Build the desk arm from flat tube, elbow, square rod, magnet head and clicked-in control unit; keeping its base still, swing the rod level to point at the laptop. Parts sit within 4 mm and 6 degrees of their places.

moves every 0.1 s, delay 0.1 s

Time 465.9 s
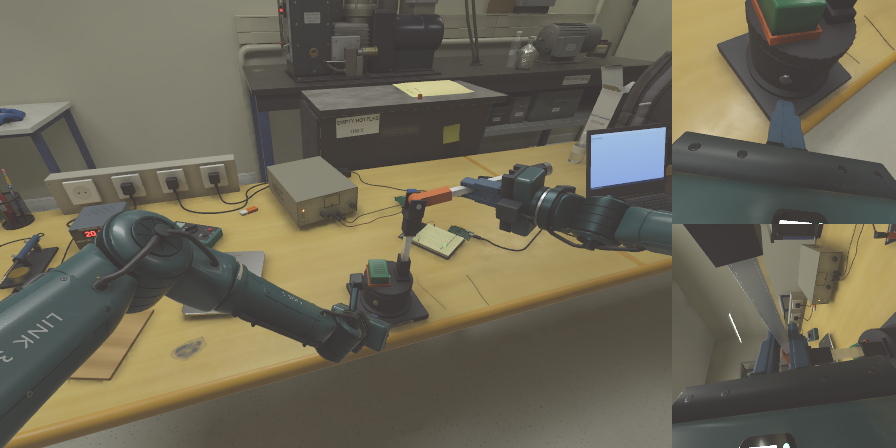C534 R566569391435513575521598502012e617535285 L523637369536564568588500453000e452551314 E503534

R497511518497487510500
R496510516497488509500
R496509514498490508500
R496508512498492506500
R497506509498495504500
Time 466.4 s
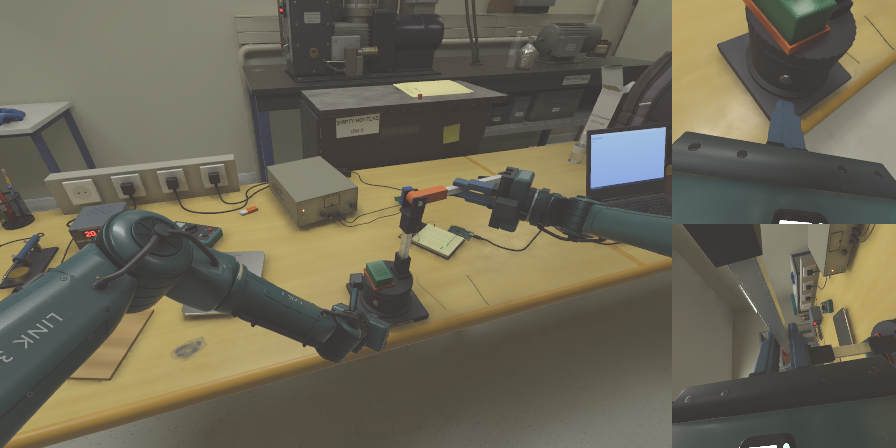C534 R564574399417502556503600501012e597548300 L523637369536564568588500453000e452551314 E503534

R498505505499497503500
hold
R500502502
hold
hold
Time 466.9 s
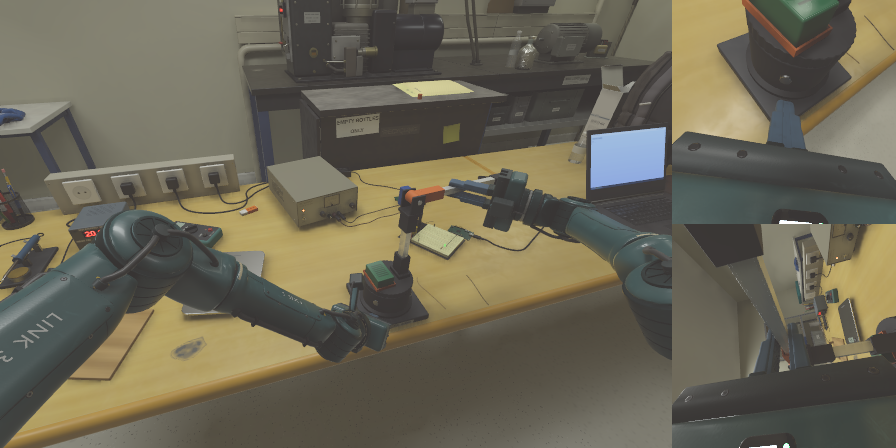C534 R563575400415500552499600500012e588556303 L523637369536564568588500453000e452551314 E503534

R501501502500501499528
R501501500
R500499498
hold
hold
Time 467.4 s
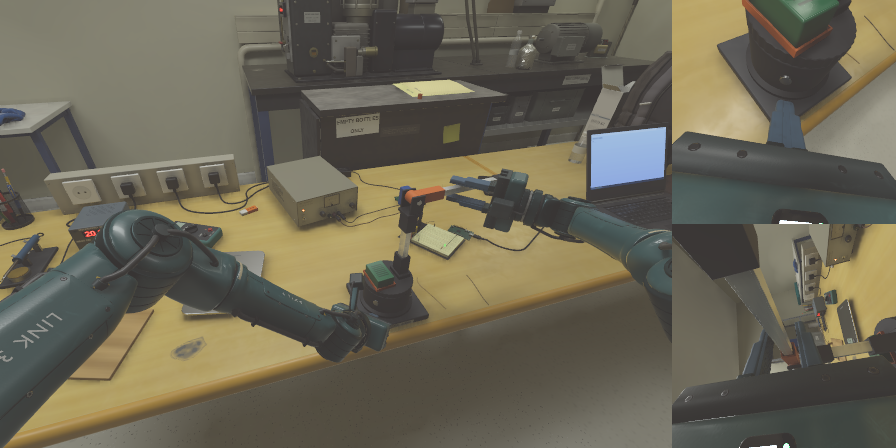C535 R564575400415500553500600500038e593552301 L523637369536564568588500453000e452551314 E503534

hold
R502500499 L499500499
R510500493 L498491497e491494501
R520499487 L497479494e483490502
R524496480 L494471489e476488502
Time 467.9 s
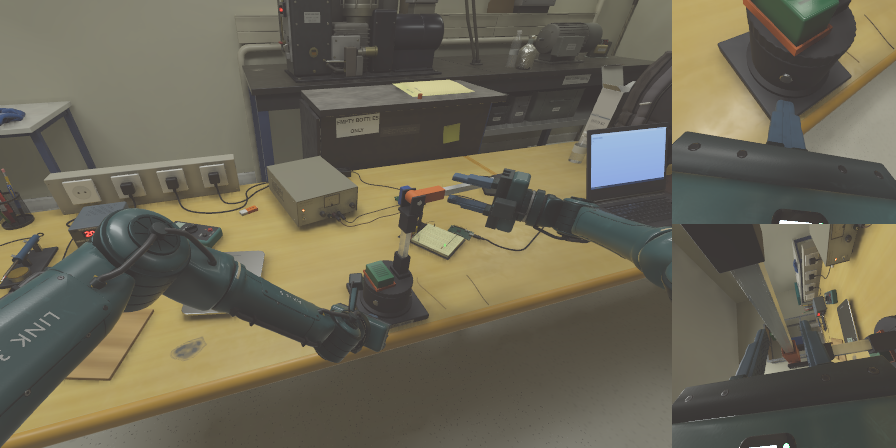C535 R566574398415500553500600500040e599549298 L522634368537564568588500453000e449549315 E503534

R521492474 L490470483e473486501
R511485469 L486471478
R501479465 L484475473
R496476463 L482476470
R495477464 L482477471
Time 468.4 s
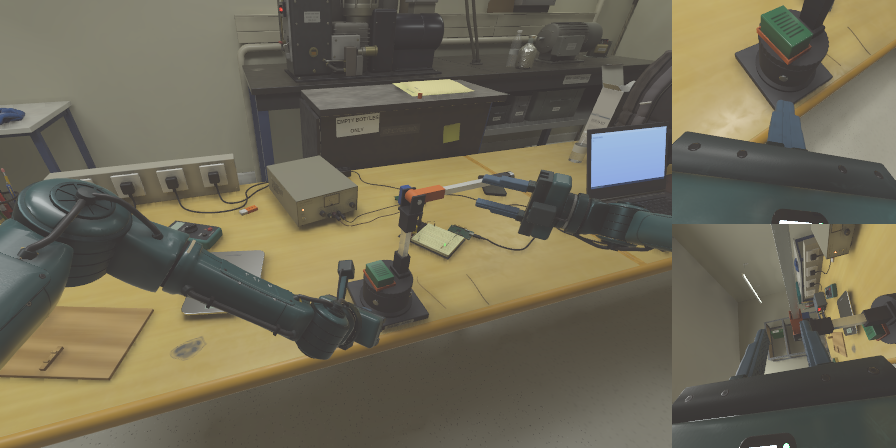C535 R573567383416500554500600500040e619535283 L515619357536564568588500453000e435539314 E503534

R495480470 L485481476
R496485477 L489487483
R497493488 L494494491
R498498496
hold
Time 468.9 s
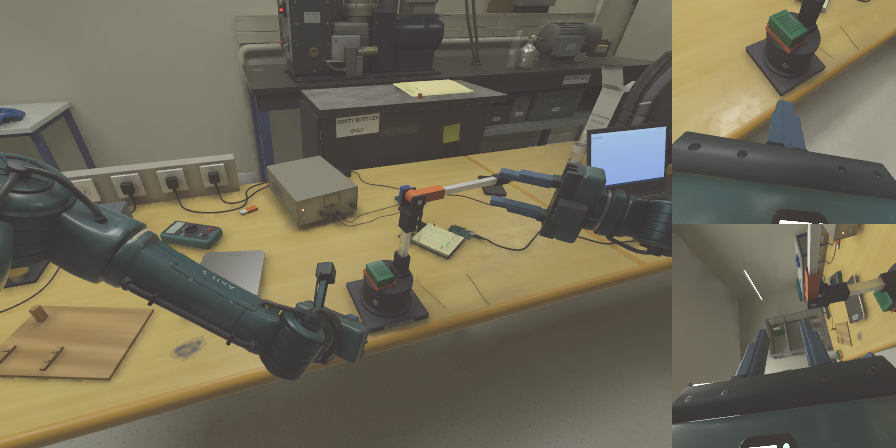C535 R571559371416500553500600500040e626530273 L510612347537564568588500453000e429535313 E503534

R500500500
hold
hold
L500500500500500500540
hold
hold
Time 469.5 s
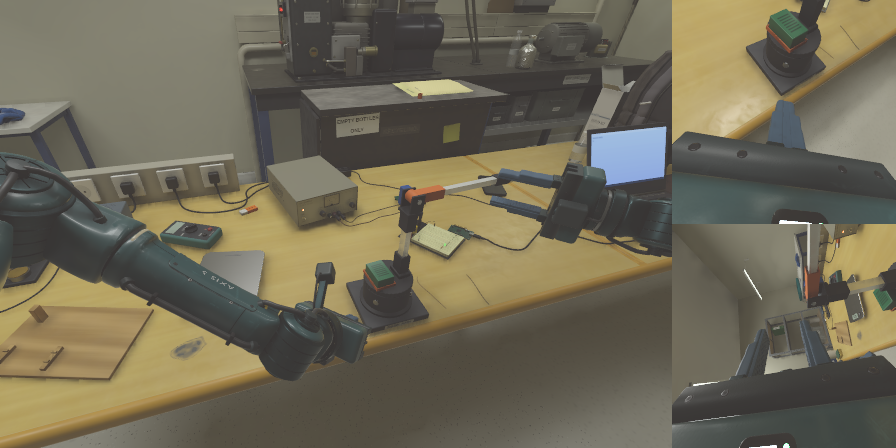C535 R571559371415500553500600499040e626530273 L510612347537564568588500453004e429535313 E503534

hold
hold
hold
hold
hold
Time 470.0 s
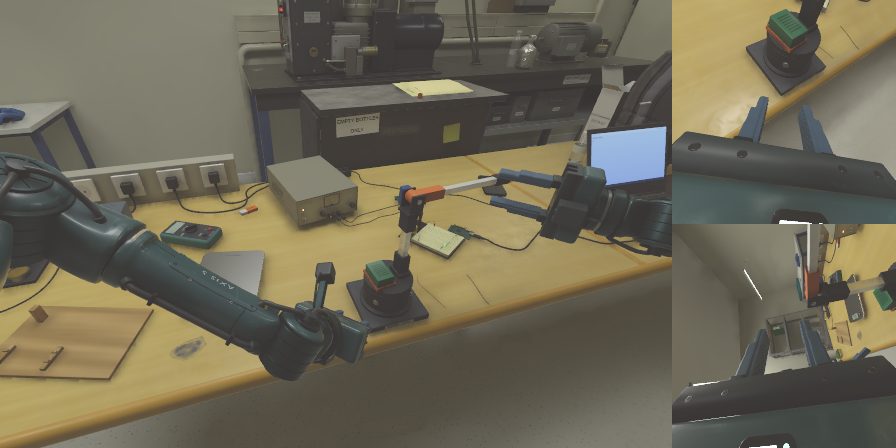C535 R571559371415500553500600500040e626530273 L510612347537564568588500453040e429535313 E503534

hold
hold
hold
hold
hold
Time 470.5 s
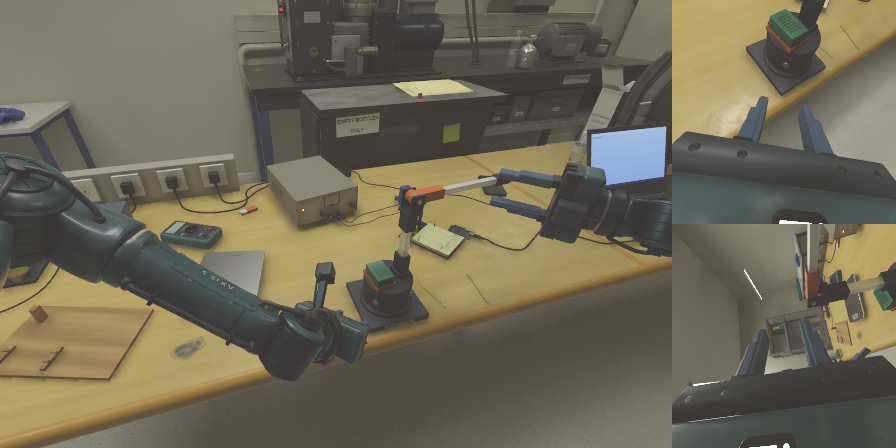C535 R571559371415500553500600499040e626530273 L510612347537564568588500453040e429535313 E503534

hold
hold
hold
hold
hold
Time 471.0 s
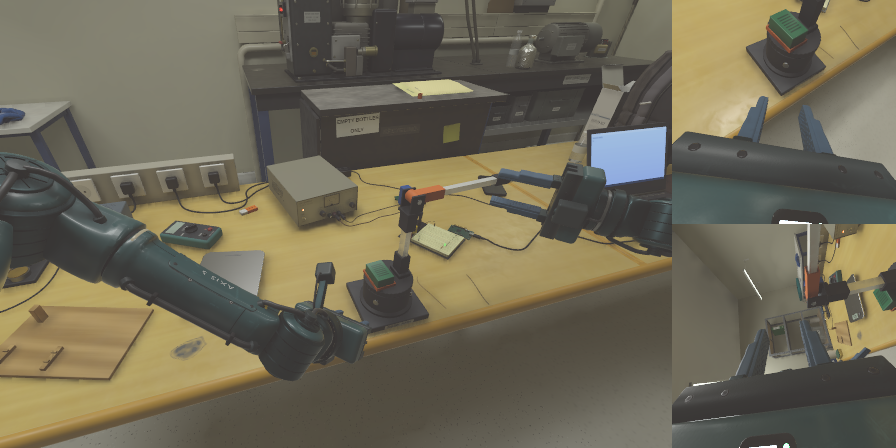C535 R571559371415500553500600500040e626530273 L510612347537564568588500453040e429535313 E503534

done
